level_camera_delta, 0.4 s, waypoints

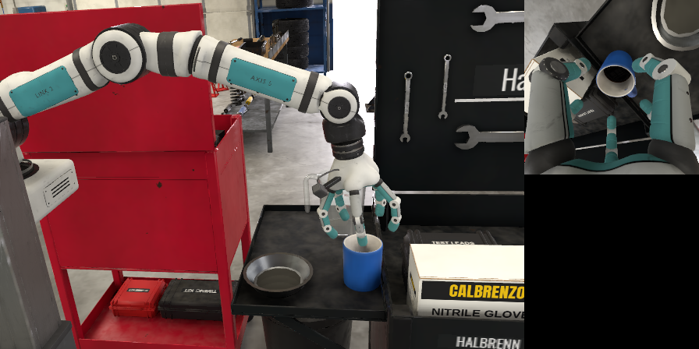R 171 467 861, 17 98 -3, 18 0 98, 103, tips 0 -61 147, 57 -19 147, 35 48 147, -35 48 147, -57 -19 147. Camera 1581, -2 38 93, 100 6 0

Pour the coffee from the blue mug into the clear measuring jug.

R501512501500500500501t500500500i500500500m500500500r500500500l500500500
